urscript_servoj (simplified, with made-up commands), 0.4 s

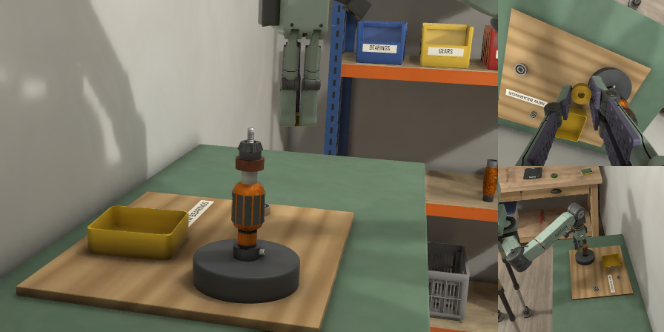R joints 75 107 -66 104 -67 108 -165, 636 -148 1021, 0 0 -100, -37 93 0, 24. Torso joints 607. Camera 502 691 1160, 21 -95 -24, -97 -23 3
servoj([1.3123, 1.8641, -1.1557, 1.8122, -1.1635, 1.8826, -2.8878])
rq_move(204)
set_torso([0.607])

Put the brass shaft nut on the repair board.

servoj([1.3767, 1.7404, -1.2915, 1.9463, -1.2994, 1.7625, -2.8209])
rq_move(214)
